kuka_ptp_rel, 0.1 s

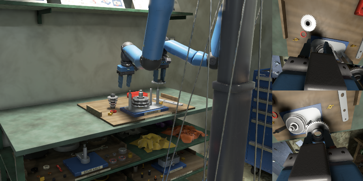R joints -23 4 108 -3 -107 23, 441 -70 200, 10 -1 -99, 0 -100 1, 42. L joints -14 13 90 -2 -92 14, 545 110 166, 19 -1 -98, 0 -100 1, 46. Torso joints 833. Base. Camera -764 936 483, 80 -56 -22, -57 -82 1

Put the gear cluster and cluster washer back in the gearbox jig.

R: PTP_REL {A1 -2.52, A2 1.98, A3 -2.84, A4 -0.23, A5 0.74, A6 2.48}
R: GRIP(31.7)
L: PTP_REL {A1 1.91, A2 1.61, A3 -3.80, A4 0.27, A5 3.26, A6 -1.79}
